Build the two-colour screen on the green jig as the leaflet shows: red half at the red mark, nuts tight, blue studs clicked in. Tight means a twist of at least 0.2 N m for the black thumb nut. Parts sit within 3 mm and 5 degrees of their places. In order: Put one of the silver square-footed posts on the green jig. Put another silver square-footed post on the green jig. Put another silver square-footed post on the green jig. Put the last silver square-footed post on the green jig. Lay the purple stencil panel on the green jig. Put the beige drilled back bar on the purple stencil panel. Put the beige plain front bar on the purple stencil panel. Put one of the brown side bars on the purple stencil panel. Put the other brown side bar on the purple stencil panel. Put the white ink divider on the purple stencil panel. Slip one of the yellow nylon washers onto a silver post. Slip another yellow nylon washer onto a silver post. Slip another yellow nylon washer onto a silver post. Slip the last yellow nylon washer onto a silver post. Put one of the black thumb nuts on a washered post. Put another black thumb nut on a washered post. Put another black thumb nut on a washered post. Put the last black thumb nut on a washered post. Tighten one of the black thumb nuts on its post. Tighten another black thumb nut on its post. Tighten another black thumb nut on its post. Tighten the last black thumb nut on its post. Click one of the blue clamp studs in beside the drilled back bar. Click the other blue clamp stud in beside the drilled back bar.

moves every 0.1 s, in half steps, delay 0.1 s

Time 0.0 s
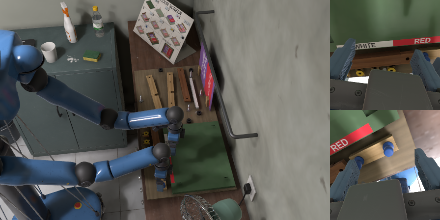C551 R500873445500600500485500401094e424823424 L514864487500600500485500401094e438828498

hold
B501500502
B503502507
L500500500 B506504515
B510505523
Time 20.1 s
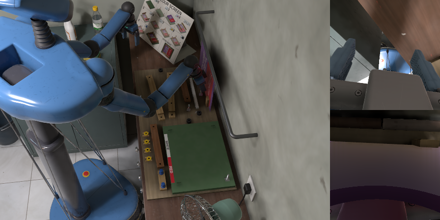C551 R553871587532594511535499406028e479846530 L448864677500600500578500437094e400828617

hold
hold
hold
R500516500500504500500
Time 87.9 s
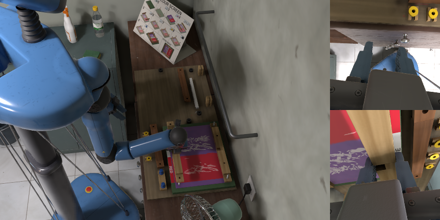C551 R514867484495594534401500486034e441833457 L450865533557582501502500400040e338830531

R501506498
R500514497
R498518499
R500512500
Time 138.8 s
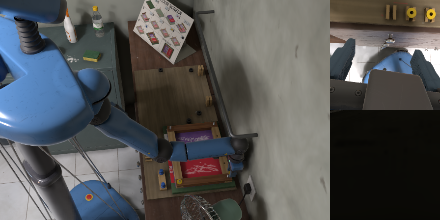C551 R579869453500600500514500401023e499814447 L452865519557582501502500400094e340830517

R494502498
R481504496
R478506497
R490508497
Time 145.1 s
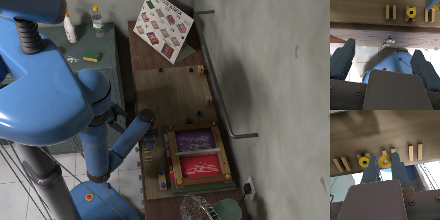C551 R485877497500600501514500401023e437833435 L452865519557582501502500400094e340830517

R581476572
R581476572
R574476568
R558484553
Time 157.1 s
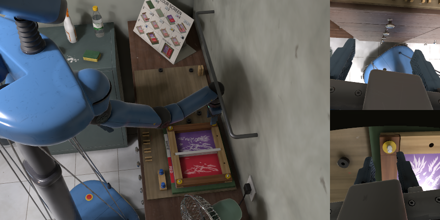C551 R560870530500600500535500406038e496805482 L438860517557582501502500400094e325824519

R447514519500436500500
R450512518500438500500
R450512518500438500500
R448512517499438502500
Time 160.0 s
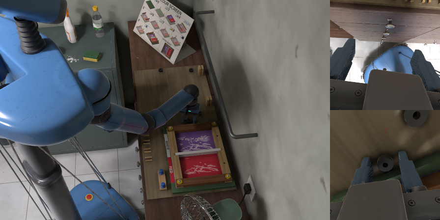C551 R534886540500600500599500484045e480816482 L438860517557582501502500400094e325824519

hold
hold
hold
hold
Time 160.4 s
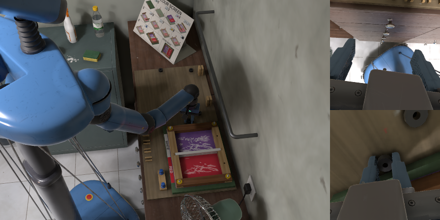C551 R534886540500600500599500484024e480816482 L438860517557582501502500400094e325824519

R498500499500500500493
R500500500500500500504
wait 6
R500478500
R497456498
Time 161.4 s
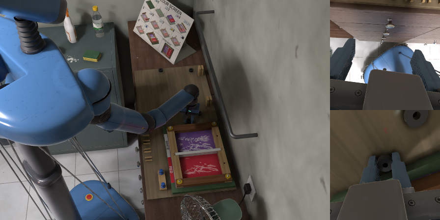C551 R534886540500600500599500484024e480816482 L438860517557582501502500400094e325824519

R477448484
R458450470500498500500
R440458460499496502500
R430466453499496502500
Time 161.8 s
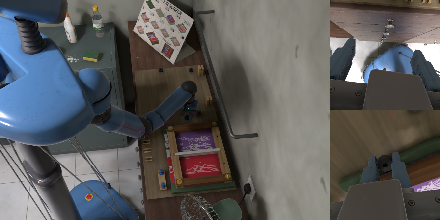C551 R529876537500600501599500484024e475820478 L438860518557582501501500400094e325824519

R427472451
R433474452499498502500
R450484464499496502500
R465494477
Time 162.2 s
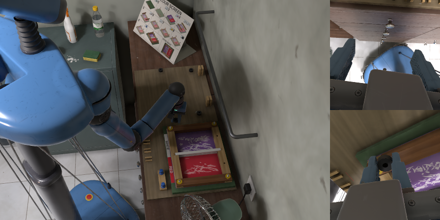C551 R514869527500600501599500487024e464828467 L438860517557582501501500400094e325824519

R483500490
R495500497
hold
hold
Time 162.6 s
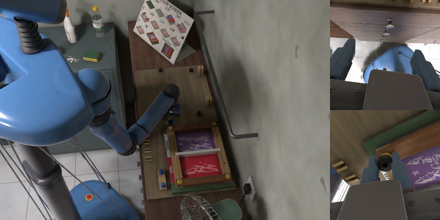C551 R510868524500600500599500488024e461829464 L438860517557582501502500400094e325824519

R499504487
R496510478
R497512483
R499514494
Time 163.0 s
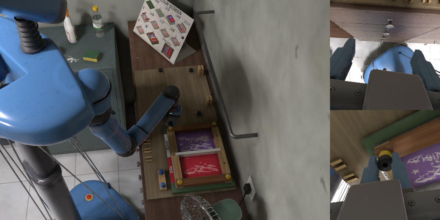C551 R509869521500600500599500488024e460830462 L438860518557582501501500400094e325824519

R500518500
R500520500
R500512500
R500504500
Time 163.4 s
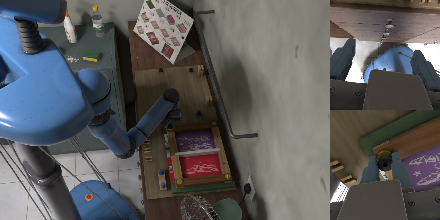C551 R509873520499600500599501488024e459830461 L438860517557582501502500400094e325824519

hold
hold
R500502500500500500520
hold
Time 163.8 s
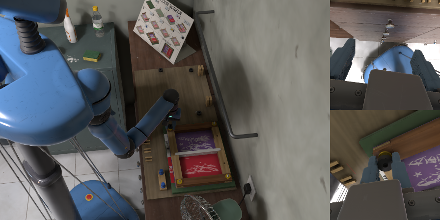C551 R509873520500600500599500488024e459830461 L438860517557582501502500400094e325824519

hold
hold
hold
hold
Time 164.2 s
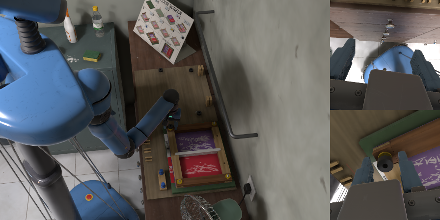C551 R509873520500600500599500488044e459830461 L438860517557582501502500400094e325824519

R499496502
R502484511500502500500
R504474522500504500500
R507478535500504500500
R508490540500504500500
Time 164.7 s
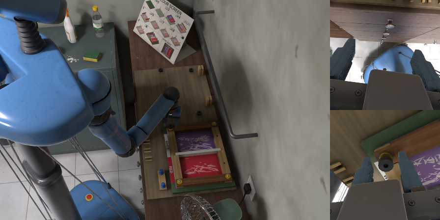C551 R510870523500600500599500486044e460829463 L438860517557582501502500400094e325824519

R505496528500504500500
hold
hold
hold
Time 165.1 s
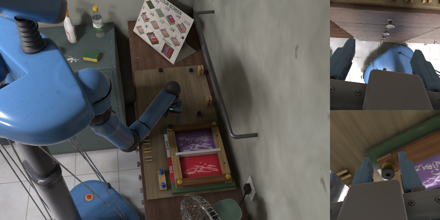C551 R511869529500600500599500484044e463828467 L438860518557582501502500400094e325824519

hold
B500501500
B505507502
B513519506
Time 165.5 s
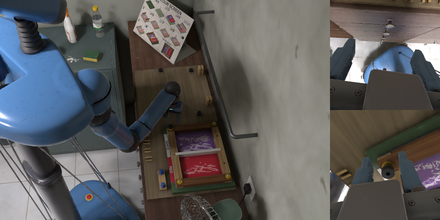C551 R511869528500600500599500484044e462828467 L438860517557582501502500400094e325824519

B521532509
B526541511
B529546513
B528545513
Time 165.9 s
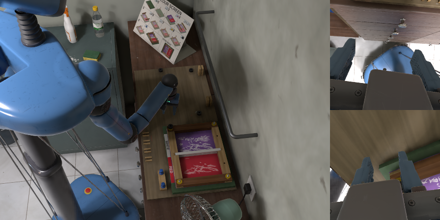C551 R506869545499600501599501487044e459828483 L433860532557582503504501400094e320824532

B524539511
B518528508
B510515504
B505506502
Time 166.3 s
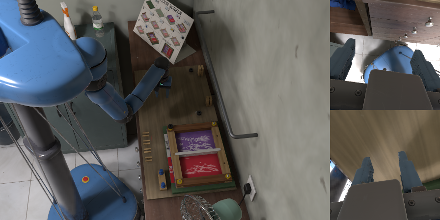C551 R497869571500600499599500490044e453828506 L425861556557582504507499400094e313824549

B507506503
B515512504
B523520506
B528526509
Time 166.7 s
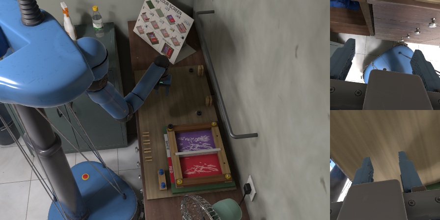C551 R497868574500600501600501491044e453828512 L425860558557582506508501400094e312824554

B532529510
B534529510
B532527509
B528524508
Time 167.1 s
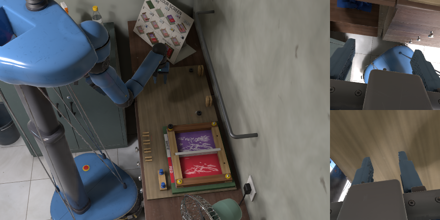C551 R494869599500600500600500494044e452828532 L422861581557582506511500401094e311824570

B523520507
B516515505
B509508503
hold
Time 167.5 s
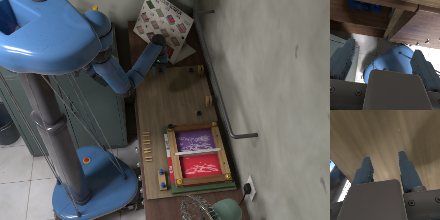C551 R492869614500600500600500496044e452828547 L421860594557582508513500401094e309824582

hold
hold
hold
hold
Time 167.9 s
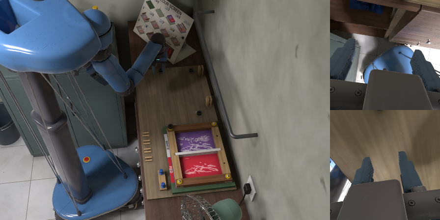C551 R492869615500600500600500496044e451828548 L421860595557582508513500401094e309824583

hold
hold
hold
hold
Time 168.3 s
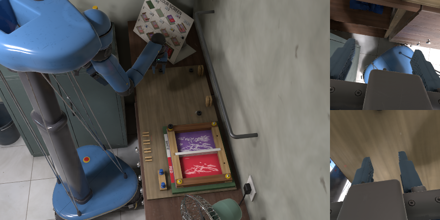C551 R492869615500600500600500496044e452828548 L421860595557582508513500401094e309824583

hold
R503506520500502500500
R504516547500506500500
R506524568500508500500
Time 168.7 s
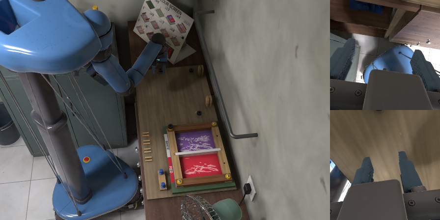C551 R492869616500600500600500495044e452827550 L421860595557582508513500401094e309824583

R508526579500508500500
R507522569500508500500
R505514548501506498500
R501506523
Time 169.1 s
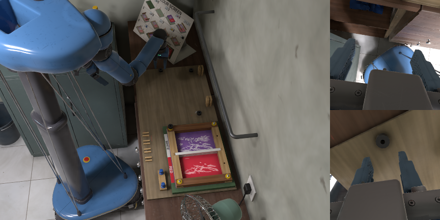C551 R494875632499600499599500489044e457821561 L421860595557582508513500401094e309824583

hold
hold
hold
R500522503502504501500
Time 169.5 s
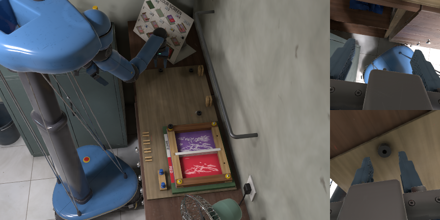C551 R494876634500600500599500488044e457820564 L421860595557582508513500401094e309824583

R502544504502506501500
R500548503
R500538500
R500522500500500500500
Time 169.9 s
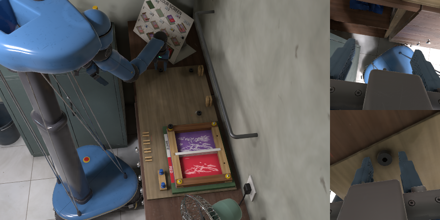C551 R494883635500600500599500486044e457820564 L421860595557582508513500401094e309824583

hold
hold
R500498500500500500475
hold
hold
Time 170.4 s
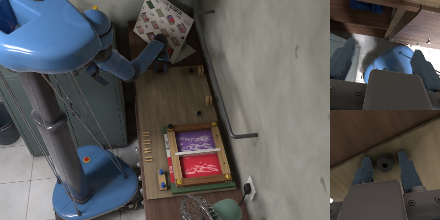C551 R494886635500600500599500485044e458820564 L421860595557582508513500401094e309824583

hold
hold
hold
hold
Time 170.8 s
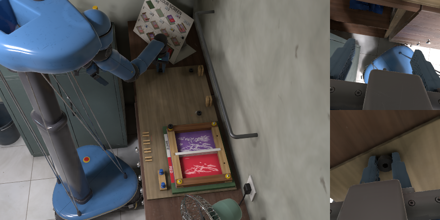C551 R494886635500600500599501485024e458820564 L421860595557582508513500401094e309824583

R500500500500500500493
R500500500500500500504
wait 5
R502472497
R506448487
R523452457
R541470426
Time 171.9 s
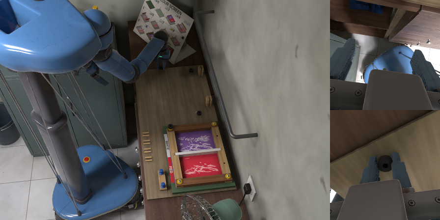C551 R496879633500600501599500486024e457820563 L421860595557582508513500401094e309824583

R551484411
R555494406
R556496405
R551496404
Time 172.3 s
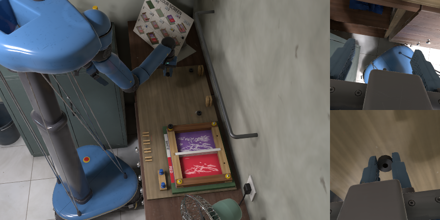C551 R507876613499600501599501486024e458825552 L421860595557582508513500401094e309824583

R547496403
R544494404
R542494400
R539494397
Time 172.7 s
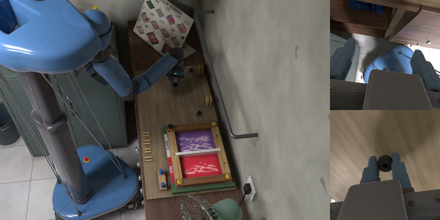C551 R517874592499600501599501486024e457828542 L421860595557582508513500401094e309824583

R536496398
R533496398498498499500
R529494398
R527494397
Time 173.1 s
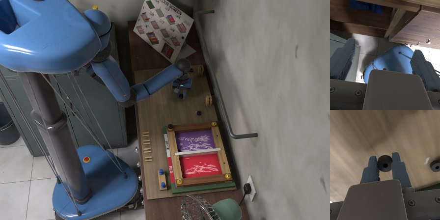C551 R524873569499600501599501486024e456830533 L421860595557582508513500401094e309824583

R523494396
R521494395
R518496392
R515496393
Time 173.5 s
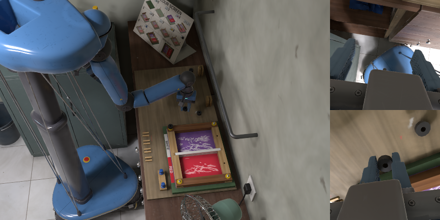C551 R529872546500600501599501486024e454831527 L421860595557582508513500401094e309824583

R512494393
R509494394
R506494391
R503494392
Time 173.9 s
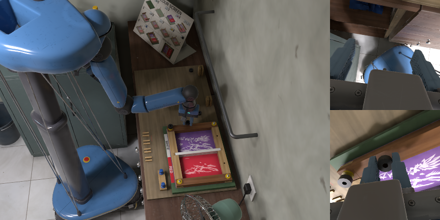C551 R531871523500600501599501486024e454831522 L421860595557582508513500401094e309824583

R501494392
R498494393
R493494392
R491494393
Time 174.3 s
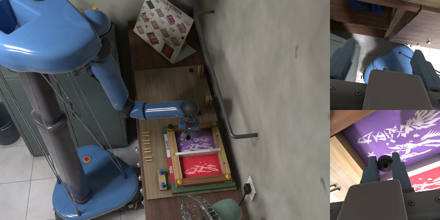C551 R531870499500600501599500486024e455831517 L421860595557582508513500401094e309824583

R488494393
R485494394
R481494396497498500500
R479492394
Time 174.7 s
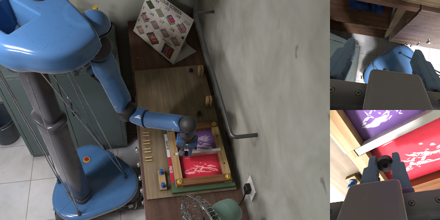C551 R527869475500600501599500487024e458830511 L421860595557582508513500401094e309824583

R477494395
R476494399
R480498422
R487502446
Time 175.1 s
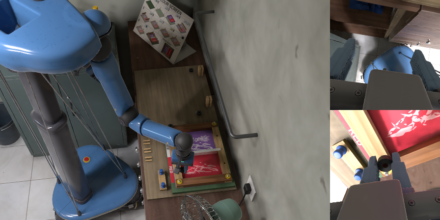C551 R522867453500600500599500487024e461827502 L421860595557582508513500401094e309824583

R494502474
R499500492500500500500
hold
hold
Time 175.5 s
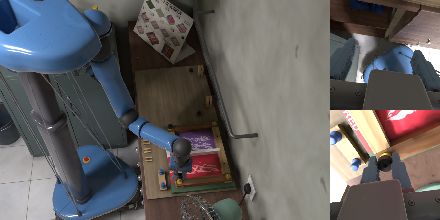C551 R521868448500600500599500487024e462826499 L421860595557582508513500401094e309824583

hold
hold
R497504490
R496510482
R496512485
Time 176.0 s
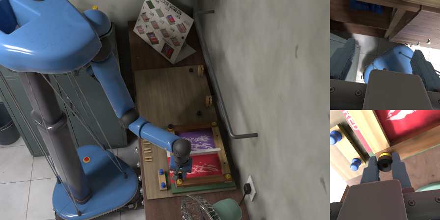C551 R520868447500600500599500487024e462826498 L421860595557582508513500401094e309824583

R499514494
R501518498
R500520500
R500512500
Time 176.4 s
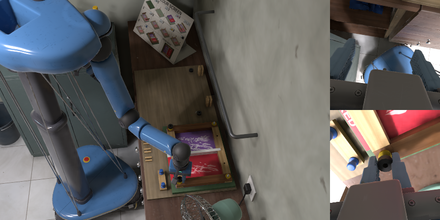C551 R520872445500600500599501487024e462826498 L421860595557582508513500401094e309824583

hold
hold
R500502500500500500520
hold
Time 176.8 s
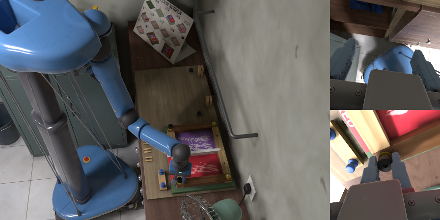C551 R520873445500600500599500487024e462826498 L421860595557582508513500401094e309824583

hold
hold
hold
hold
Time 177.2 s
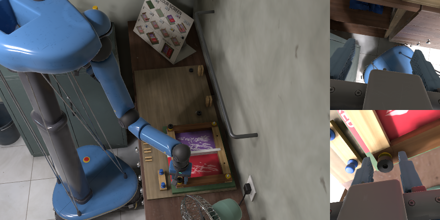C551 R520873445500600500599500487044e462826498 L421860595557582508513500401094e309824583

R500498503
R503486517
R509476536
R518484564
R524496591
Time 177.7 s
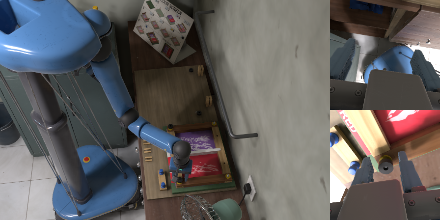C551 R521871449500600500599500487044e461827500 L421860595557582508513500401094e309824583

R526502602500498500500
R525502603
R525502603
R526502602
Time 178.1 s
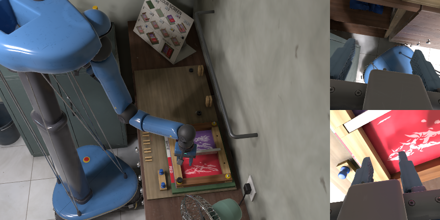C551 R527870470500600499599500488044e459829509 L421860595557582508513500401094e309824583

R526502602503498500500
R526502602
R526502602
R526502602500498500500
